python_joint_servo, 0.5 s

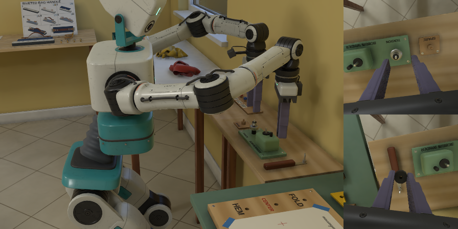R joints 106 42 -91 80 -80 102 -130, 524 -264 112, -1 0 -100, 18 98 0, 25. L joints 114 -2 -103 62 117 -90 70, 493 -46 115, 0 0 -100, -14 99 0, 46. Torso joints 218. Base. Camera 127 -1373 648, 5 92 -38, 100 -7 -3
right.servo_j([1.842, 0.729, -1.582, 1.394, -1.397, 1.779, -2.274])
right.gripper.move(0.025)
left.servo_j([1.991, -0.039, -1.793, 1.085, 2.048, -1.571, 1.213])
left.gripper.move(0.046)
torso.move(0.218)
base.move(0.000, 0.000, 0.000)

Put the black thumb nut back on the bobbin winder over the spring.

right.servo_j([1.840, 0.532, -1.565, 1.437, -1.354, 1.746, -2.032])
right.gripper.move(0.000)
left.servo_j([2.064, 0.311, -1.806, 1.496, 2.042, -1.544, 1.260])
